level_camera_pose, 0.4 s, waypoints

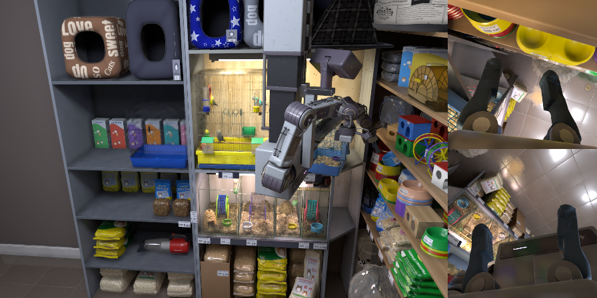R 487 536 1402, 0 100 0, -45 0 -89, 72. L 782 652 1797, 49 86 13, -6 19 -98, 42. Base. Camera 894, -1 34 94, 100 2 0
R622634600500600500455500411072 L696663699549586513494519402042 B500500500

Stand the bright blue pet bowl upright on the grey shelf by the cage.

L706677705581550530521523405042
